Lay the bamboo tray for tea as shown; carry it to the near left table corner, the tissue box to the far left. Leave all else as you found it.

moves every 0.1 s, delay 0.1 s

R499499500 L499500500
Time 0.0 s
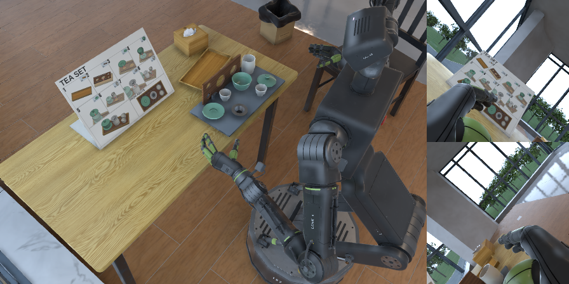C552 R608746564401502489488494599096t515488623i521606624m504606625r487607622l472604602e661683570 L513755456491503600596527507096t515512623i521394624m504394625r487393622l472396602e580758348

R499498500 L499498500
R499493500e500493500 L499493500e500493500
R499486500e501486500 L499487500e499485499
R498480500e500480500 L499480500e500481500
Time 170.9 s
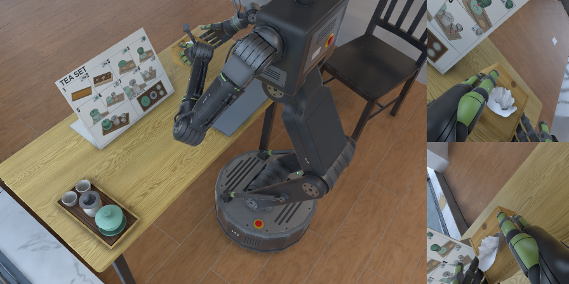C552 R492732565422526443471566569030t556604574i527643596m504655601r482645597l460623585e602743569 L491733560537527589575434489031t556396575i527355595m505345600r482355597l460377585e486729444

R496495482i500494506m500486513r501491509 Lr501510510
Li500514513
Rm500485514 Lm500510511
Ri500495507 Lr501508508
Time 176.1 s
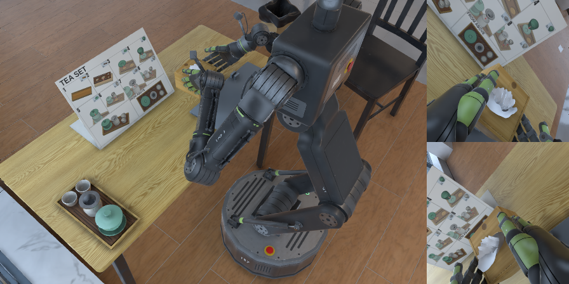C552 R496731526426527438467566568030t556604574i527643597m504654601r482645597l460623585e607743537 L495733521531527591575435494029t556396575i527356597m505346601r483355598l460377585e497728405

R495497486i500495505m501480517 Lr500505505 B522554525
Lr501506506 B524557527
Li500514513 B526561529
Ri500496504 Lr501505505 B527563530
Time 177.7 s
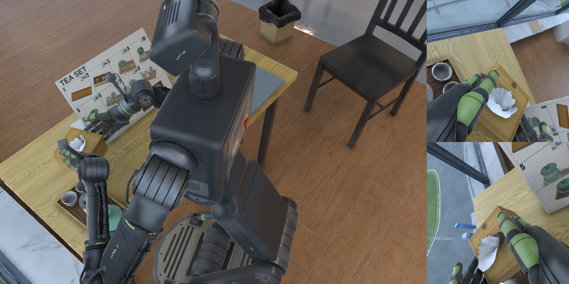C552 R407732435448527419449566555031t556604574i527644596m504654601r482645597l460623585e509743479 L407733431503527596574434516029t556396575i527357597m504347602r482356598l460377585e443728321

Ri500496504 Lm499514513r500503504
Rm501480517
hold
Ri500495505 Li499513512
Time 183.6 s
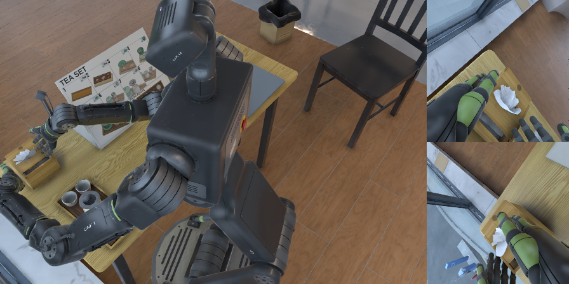C552 R348744434420529448488578562030t556604574i527643597m505653602r482645597l460623585e460727467 L352758431533527591574433493029t556396575i527357597m505346602r483355598l460377585e417717341

R502506501
R501505500r499499501
R501506500
Rr496500501
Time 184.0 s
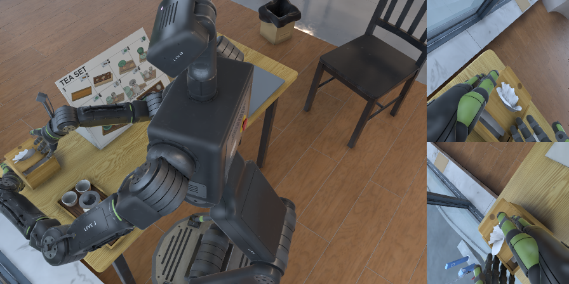C552 R348746434420530448488577563030t556604574i527643597m505653602r487644598l460623585e460727467 L352758431533527591574433493029t556396575i527357597m505346602r483355598l460377585e417717341

hold
R501504500r495501499
Rr494501498
R501504500498500500500
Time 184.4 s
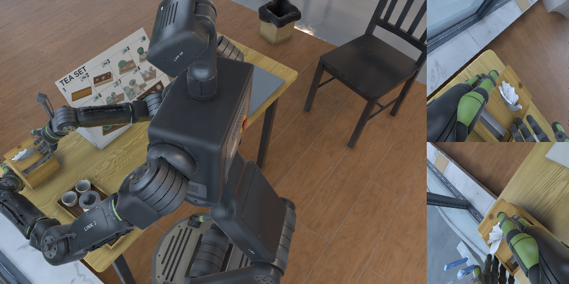C552 R348747434420530448488577563030t556604574i527643597m505653602r488643599l460623585e460727467 L352758431533527591574433493029t556396575i527357597m505346602r483355598l460377585e417717341

R501503500r490502497
R502503500r489501499
Rr488501499
R504504499r490501499
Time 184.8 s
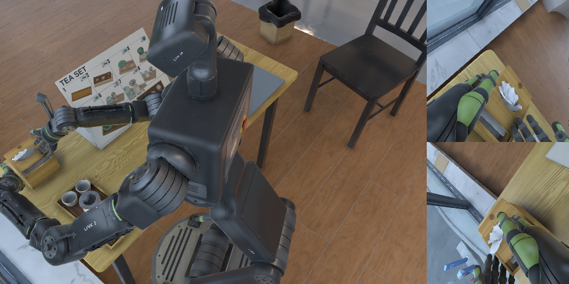C552 R348746434420530448488576563030t556604574i527643597m505653602r487644599l460623585e460727466 L352758431533527591574433493029t556396575i527357597m505346602r483355598l460377585e417717341

R505504498r489503497
R506504497r489503496
R506504496r488503496
R507504496
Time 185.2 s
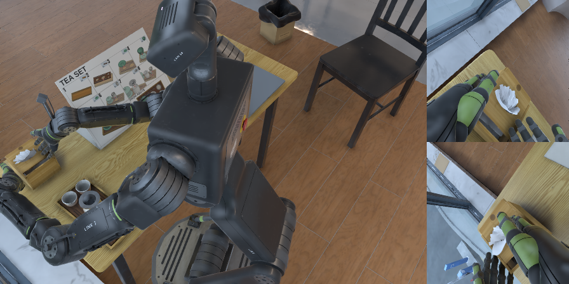C552 R349746433420530448488576563030t556604574i527643597m505653602r484644599l460623585e460728466 L352758431533527591574433493029t556396575i527357597m505346602r483355598l460377585e417717341

R507504496r489501497
R507504497r490500499
R507504497r490501498e503502504
R507504497r491503495e502501506
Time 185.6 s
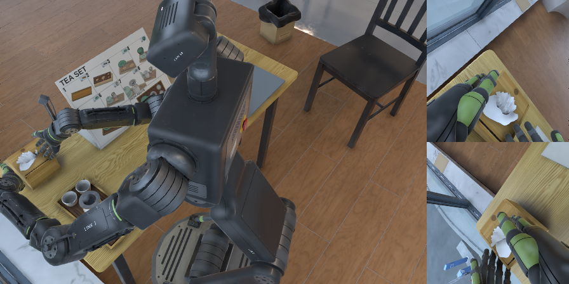C552 R351745431420530448488576563030t556604574i527643597m505653602r481644599l460623585e462729466 L352758431533527591574433493029t556396575i527357597m505346602r483355598l460377585e417717341

R505504497e503501503
R505504498
hold
Rr491504494
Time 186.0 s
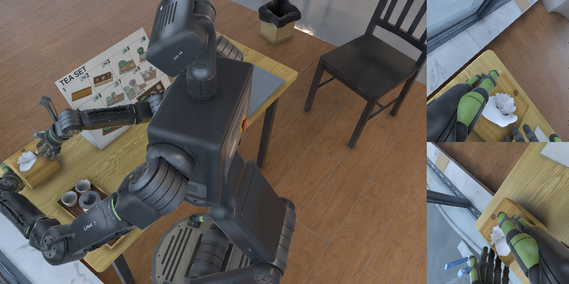C552 R352745430420530448487576563030t556604574i527643597m505653602r482644599l460623585e462728467 L352758431533527591574433493029t556396575i527357597m505346602r483355598l460377585e417716341

hold
Rr491504493
Rr491504492
R503504501r492504493 L501498500
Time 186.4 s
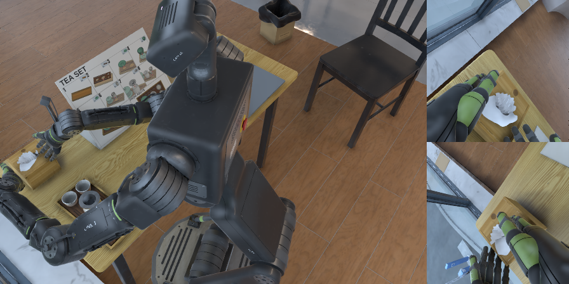C552 R352745430420530448487576563030t556604574i527643597m505653602r482645597l460623585e462729467 L352758431533527591574433493029t556396575i527357597m505346602r483355598l460377585e417716341

R503503501r492502494 L501496500
R503500501r492503494 L500493499
R503496501 L500490499
R504490500r494502497 L502483497
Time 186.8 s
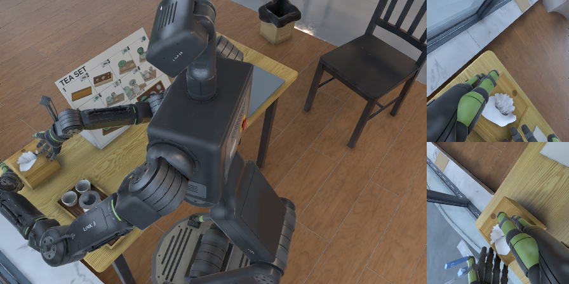C552 R352745430420530448488577563030t556604574i527643597m505653602r479646594l460623585e462729467 L352757430533527591574433493029t556396575i527357597m505346602r483355598l460377585e417716341

R505484498r496501500 L504477495
R508478495r505498504 L506470493
R512475493r508497505 L510465491
R517475490r507497504e498499500 L515463488
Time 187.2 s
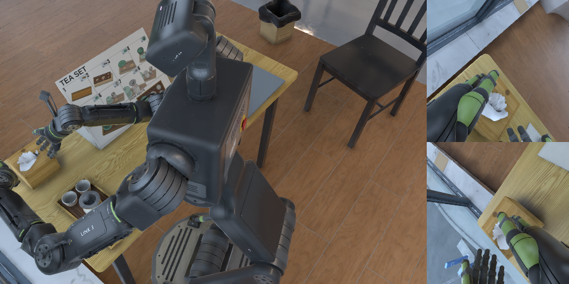C552 R355738428420530448488577562030t556604574i527643597m505653602r477647594l460623585e462728467 L353746428532527591574433494029t556396575i527357597m505346602r483355598l460377585e417714335

R521474486e498499501 L520464485e502488470
R525474483r501500501e498499501 L525466483
R527474482r501500501e498499499 L528467482
R526477483e497498500 L527470483
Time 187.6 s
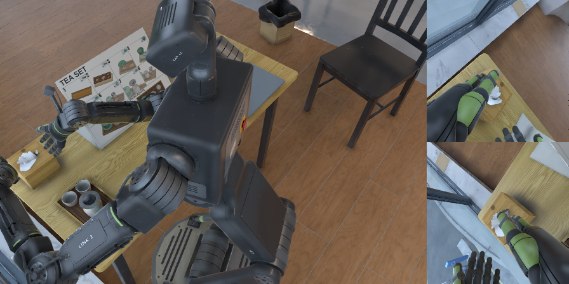C552 R365727422420530448489578562030t556604574i527643597m505653602r482645597l460623585e461728467 L362731421532527591574433494029t556396575i527357597m505346602r483355598l460377585e418709321

R523480485e497497498 L523474486
R516487490e497497500 L516482490
R510492494e496497502 L510489495
R498501504e501501499 L502497502
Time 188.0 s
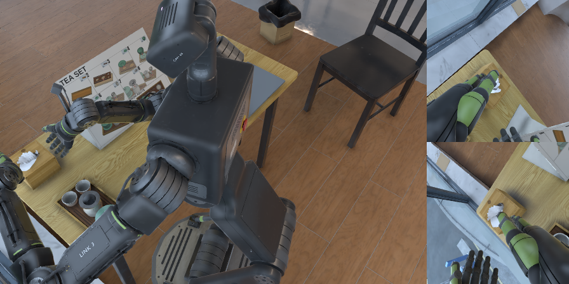C552 R373720416420530448489577562030t556604574i527643597m505653602r482645597l460623585e460728467 L370723416532527591574433494029t556396575i527357597m505346602r483355598l460377585e421705312

R495504506e502502498
hold
hold
hold
Le501504503
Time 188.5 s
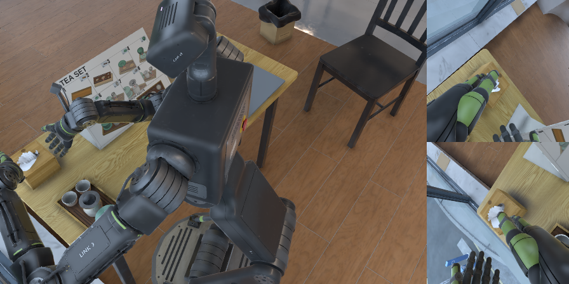C552 R372721417420530448488578562030t556604574i527643597m505653602r482645597l460623585e461728467 L370723417533527591574433493029t556396575i527357597m505346602r483355598l460377585e421705312

Le505514508
Le508522513
L501500501e509525516
Le510525519
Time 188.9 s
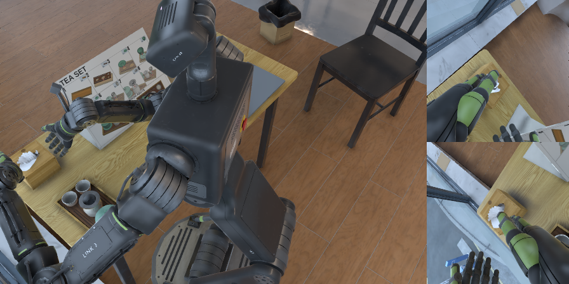C552 R372721417420530448488578562030t556604574i527643597m505653602r482645597l460623585e461728467 L370723417532527591574433493029t556396575i527357597m505346602r483355598l460377585e423710315

Le510524521
L502499501e510523523
L502500501e510522525
Le508516521
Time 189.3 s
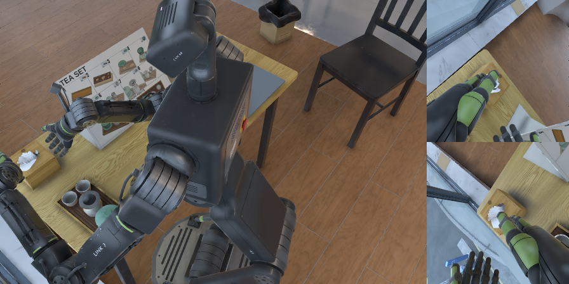C552 R372721417420530448488578562030t556604574i527643597m505653602r482645597l460623585e461728467 L370723417532527591574433494029t556396575i527357597m505346602r483355598l460377585e427721324

hold
hold
L501499500
hold
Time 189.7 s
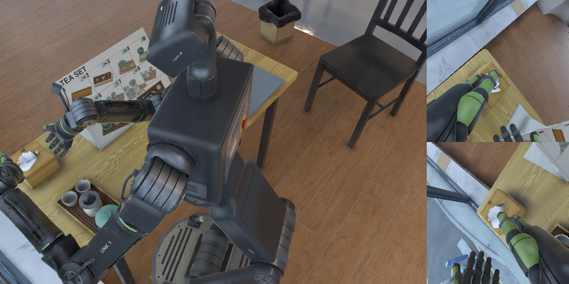C552 R372721417420530448488578562030t556604574i527643597m505653602r482645597l460623585e461728467 L370723417532527591574433494029t556396575i527357597m505346602r483355598l460377585e429725329

hold
hold
hold
hold
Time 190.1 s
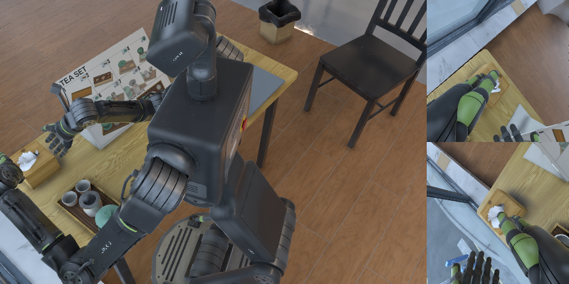C552 R372721417420530448488578562030t556604574i527643597m505653602r482645597l460623585e461728466 L370723416532527591574433493029t556396575i527357597m505346602r483355598l460377585e429725329

hold
hold
hold
hold
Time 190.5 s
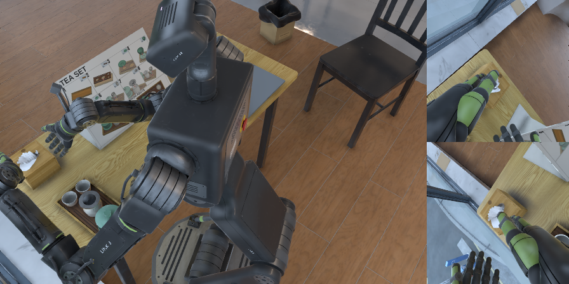C552 R372721417420530448488578562030t556604574i527643597m505653602r482645597l460623585e461728467 L370723417532527591574433493029t556396575i527357597m505346602r483355598l460377585e429725329

done
